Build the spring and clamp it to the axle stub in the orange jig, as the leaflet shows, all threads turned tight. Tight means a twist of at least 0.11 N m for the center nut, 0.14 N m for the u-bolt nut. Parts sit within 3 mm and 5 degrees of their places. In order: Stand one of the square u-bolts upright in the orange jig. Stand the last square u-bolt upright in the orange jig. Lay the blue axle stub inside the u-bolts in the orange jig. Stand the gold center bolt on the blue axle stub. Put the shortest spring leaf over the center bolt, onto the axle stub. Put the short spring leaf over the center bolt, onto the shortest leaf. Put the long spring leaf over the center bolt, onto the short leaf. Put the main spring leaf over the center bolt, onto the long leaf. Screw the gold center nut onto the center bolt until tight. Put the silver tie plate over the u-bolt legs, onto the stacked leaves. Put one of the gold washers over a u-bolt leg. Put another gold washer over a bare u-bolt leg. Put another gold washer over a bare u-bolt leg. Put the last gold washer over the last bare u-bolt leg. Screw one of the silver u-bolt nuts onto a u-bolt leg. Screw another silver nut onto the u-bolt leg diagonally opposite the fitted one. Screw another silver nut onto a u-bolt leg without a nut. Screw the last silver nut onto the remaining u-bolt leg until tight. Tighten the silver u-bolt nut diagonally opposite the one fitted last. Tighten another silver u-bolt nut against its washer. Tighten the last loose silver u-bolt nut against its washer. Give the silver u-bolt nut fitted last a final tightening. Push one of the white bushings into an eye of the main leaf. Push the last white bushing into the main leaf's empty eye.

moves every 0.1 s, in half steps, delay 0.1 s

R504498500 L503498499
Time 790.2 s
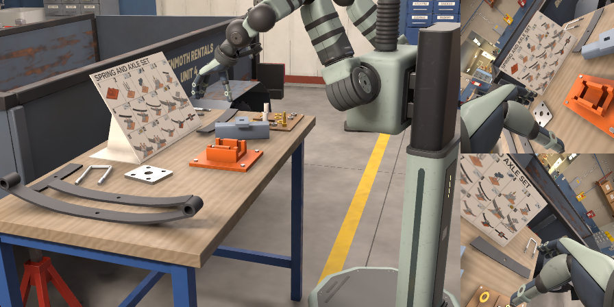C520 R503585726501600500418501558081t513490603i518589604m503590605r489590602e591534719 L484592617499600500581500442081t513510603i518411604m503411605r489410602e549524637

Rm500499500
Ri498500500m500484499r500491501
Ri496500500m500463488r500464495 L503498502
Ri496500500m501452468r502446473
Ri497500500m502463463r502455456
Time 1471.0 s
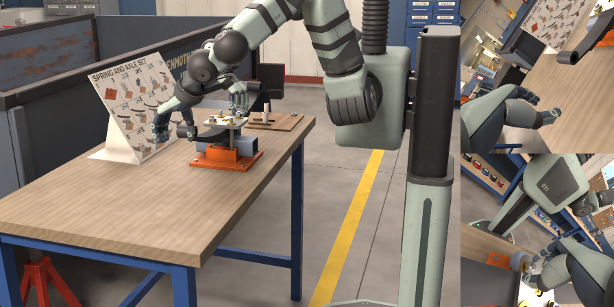C520 R502613647503600497564496423015t512520604i513559605m505536562r492534555e548539682 L465598546499600500582501442040t537478603i517425605m506425607r489426602e539513545

hold
R504500500498496499500t500502500i500498500
R504500500499492497500t500504500i500496500
R502500501t500504500i500496500
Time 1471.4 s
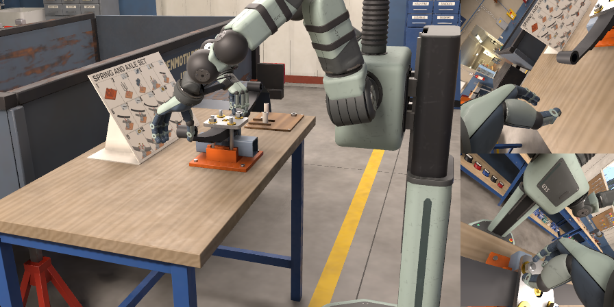C520 R502613647503600497565495424014t512520604i513559605m505536562r492534555e548540682 L465598546499600500582501442040t537478603i517425605m506425607r489426602e539513545

R502500501500498500500t500504500i500496500
Rt500504500i500496500
R503498502500504500500i500496500
R502498501500512500500t500504500i500497500
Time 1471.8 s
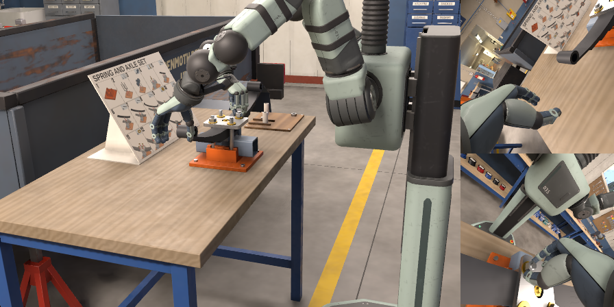C520 R502613647504600497566495425008t513525604i513555605m505536563r492534555e547540681 L464598546499600500582501442040t537478603i517425605m506425607r489426602e539513545

R503500499500524500500t501505498i501494498m500500499
R504500500500556500500t502512496i502488496m500500497r500500498
R504500500500590500500t502518493i503482493
R503500502500608500500t502518494i502484494m500500497r500500497e567530607
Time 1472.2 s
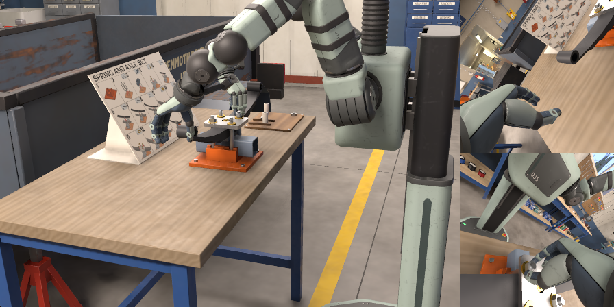C520 R502613647504600497549496413007t512525604i513552605m505536562r492534555e550541688 L464598546499600500582501442040t537478603i517425605m506425607r489426602e539513545

R504498500500612500500i502484494m500500497
R504498500502612501500r500500498
R503498499502610501500t504517494m500500497r500500498
R501498498502610501500r500500498e537494519
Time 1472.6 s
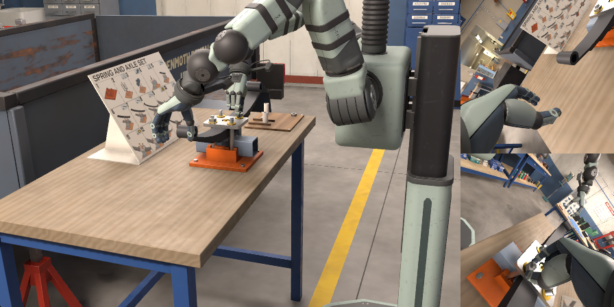C520 R502613647500600497462497408005t511526604i513552605m505536558r492534552e565545707 L465598546499600500582501442040t537478603i517425605m506425607r489426602e539513545

R501498498500610500500
R503498499500610500500m500500498r500500498
R501498498502604501500
R501498498502568501500
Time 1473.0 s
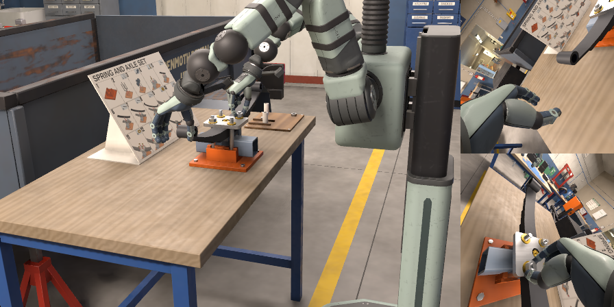C520 R502613647498600498407498463005t512527604i513553605m505536555r492534550e570541707 L465598546499600500582501442040t537478603i517425605m506425607r489426602e539513545

R501498498502526501500m500501498r500501498
hold
hold
R502498501500500500500
